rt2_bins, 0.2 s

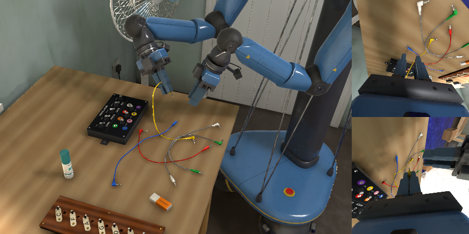R 569 -82 122, -9 72 -69, -57 53 63, 7. L 510 -16 108, 38 -17 -91, 52 85 5, 24. Camera 1107 792 867, -42 -64 -64, -85 53 3

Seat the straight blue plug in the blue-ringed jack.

0 136 124 128 117 111 149 255 134 126 124 128 141 155 190
